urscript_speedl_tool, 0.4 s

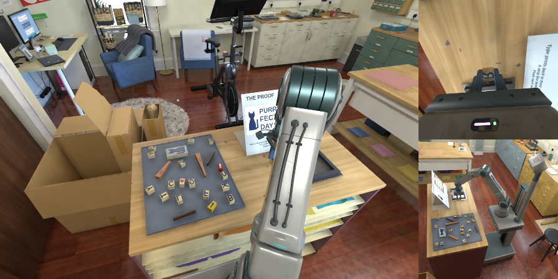R 277 632 581, -1 100 -1, -20 1 98, 24. Base. Camera 719, 0 67 75, 100 0 0

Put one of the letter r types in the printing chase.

speedl(in_tool([-0.214, 0.053, 0.011, 0.00, 0.00, -0.16]), a=5)
rq_move(255)
set_base([0.000, 0.000, 0.000])
